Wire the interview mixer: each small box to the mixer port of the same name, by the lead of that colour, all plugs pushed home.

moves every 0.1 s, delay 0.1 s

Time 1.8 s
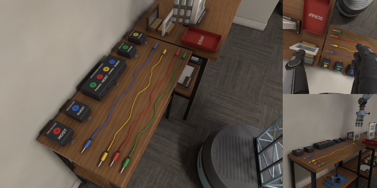C554 R550653491500600500481500402152t500408676i530590678m500590678r470590678e620504443

hold
Ri500503499r500503499
Ri500513494r500513494
Ri500520490r500520490
Ri500527483r500527483
Ri500521485r500521485
Ri500513490r500513490
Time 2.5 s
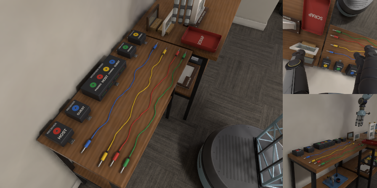C554 R550653491500600500481500402152t500407676i530618663m500590678r470618663e620504443

Ri500507494r500507494
hold
hold
R500500500500490500500t500504500m500497500
R500500500500474500500t500507500m500493500
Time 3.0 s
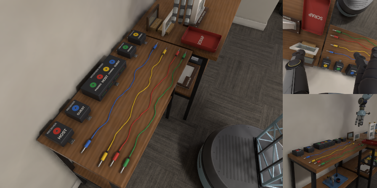C554 R550653491500600500485500401152t500408676i530625657m500589678r470625657e620504444

R500500500500462500500t500510500m500490500
R500500500500459500500t500510499m500490499
R500500500500459500500t500509499m500490499
R500500500500459500500t500508500m500490500
R500500500500469500500t500507500m500490500
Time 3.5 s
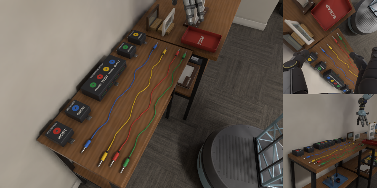C554 R550653491500600500554500416126t500423676i530625657m500573678r470625657e627507451

R500500500500485500500t500506500m500490500
Rt500507500m500489500
Rt500507500m500489500
Rt500508499m500489500
Rt500509499m500489500
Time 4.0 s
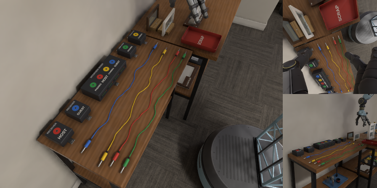C554 R550653491500600500565500424100t500433676i530625657m500556678r470625657e628507452

Rt500509500m500489498 B501500502
Rt500509500m500488492 B508500510
Rt500509500m500489487 B518500524
R497501499t500509500m500490485 B530501540
R496501498t500509499m500491490 B540502554
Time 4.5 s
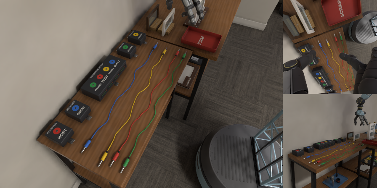C554 R536653483500600500569500428068t500445676i530625657m500537665r470625657e617507450

Rt500510494m500490495 B547503563
R499500498t500511489m500490499 B551503568
Rt500511485m500495500 B552503569
Rt500510487m500495500 B551503567
Rt500509492 B546503562
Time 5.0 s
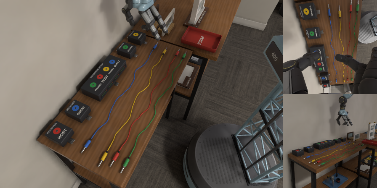C554 R487653446500600500584500446039t500463661i530625657m500525660r470625657e573507433

Rt500508497m500498500 B539502552
R501499501t500506500 B529501537
Rt500505501 B518501522
R502499502m500499499
R503499502t500504499i500497503m500494498r500497503
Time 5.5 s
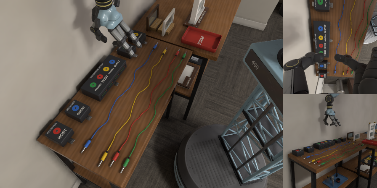C554 R465653424500600500590500456028t500472658i530625657m500523660r470625657e553507420

Rt500501500i500500501m500500501r500500501
Rt500502499m500498499
Rt500501501m500503501
hold
Ri500501499r500501499
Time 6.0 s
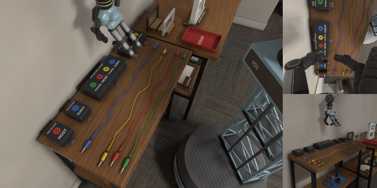C554 R466653424500600500590500456025t500474658i530624658m500522660r470624658e553507421

hold
hold
R509503505501500499500
R520508512
R535515521503500497500i500502498r500502498
R547519528504500495500
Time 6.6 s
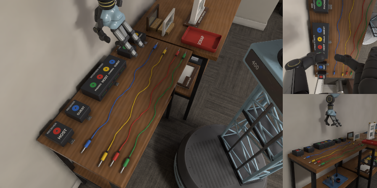C554 R471655428501600501590500456025t500474658i530623658m500523660r470623658e556506422

R552522531506499494500
R554522532506499494500
R554522532507499493500
R554522532507500493500
R552523531508500492500
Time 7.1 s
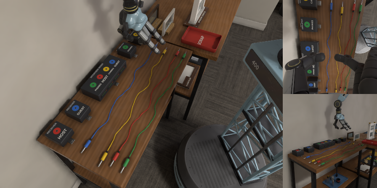C554 R498667445511599512590495457026t500474658i530623659m500523660r470623659e558505424

R553523531508500492500
R553523531508499492500
R554522531508499492500
R553523532508499492500
R551525532507500493500
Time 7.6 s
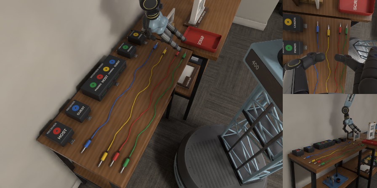C554 R526679462523594524590489457026t500474658i530623659m500523660r470623659e554509424

R549531529507500493500
R544536527507500494500
R532541519506499495500
R520542512505499496500
R509537505
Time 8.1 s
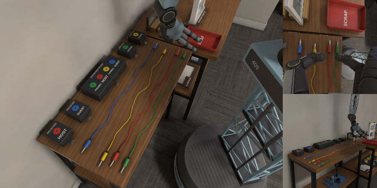C554 R548696475532589534589485457026t500474658i530623659m500523660r470623659e539526425

R502527501
R499514500501500499500
R499505500
hold
hold
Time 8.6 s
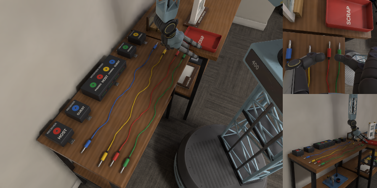C554 R549706476534587536588483456026t500474658i530623659m500523660r470623659e534533425

hold
R504513499t500504500i500502498m500496500r500502498
R507526498500501500500t500505500m500495500
R506528498t500505500m500495500
R502520500t500504500m500495500
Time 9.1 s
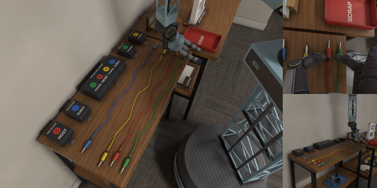C554 R551714476535587535588483455017t500478658i530622659m500519660r470622659e529541425

R501515500500500501500t500503500m500495500
R500513499t500503499m500495500
R500510499t500502501m500495500
Rt500501502m500499500
Rt500498502i500502498m500496498r500502498
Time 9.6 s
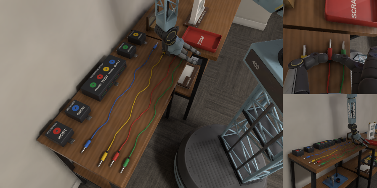C554 R551717476533587536588485455008t500483655i530622660m500515660r470622660e527544424

Rt500501500i500498501m500491495r500498501
Rt500503499i500494505m500487493r500494505
Ri500493506r500493506
Ri500494504r500494504
Rt500504500i500495503r500495503
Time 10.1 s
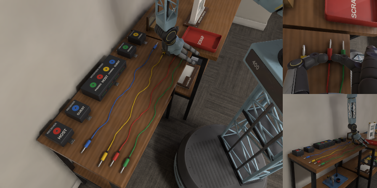C554 R551717476534587535588484455007t500483654i530612667m500513659r470612667e528544425

Ri500495503r500495503
Ri500493504r500493505
R500506497t500506499i500493504m500485492r500493504
R496498494t500513494i500496502m500474483r500498501
R491487490500500500500t500519489i500496502m500466474r500502498
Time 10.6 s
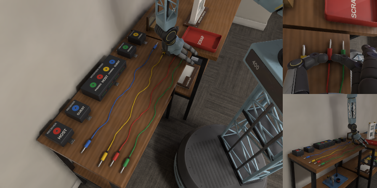C554 R551717476534588535588484455007t500482655i530603672m500513659r470603673e528544424

R483467486499500506500t500520488i500495502m500466473r500498501e500466471
R478451481498501514500t500520488i500493503m500468477r500494503e502449454
R472445476497501520500t500518490i500492504m500473481r500492504e509442451
R470449473496502523500t500517490i500493503m500474481r500494503
R466457472496502524500t500519488i500497501m500470478r500495502
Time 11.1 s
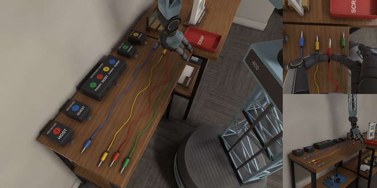C554 R538695465511594531588505454006t500483657i530594677m500512661r470598675e531521404

R463466469496502525500t500521486m500468474e504472455
R460476466495502526500t500523484i500502499m500465471e499485462
R460483468495502527500r500499500e496494472
R460491468492503525500t500523483e498498489
R459495468489503522500
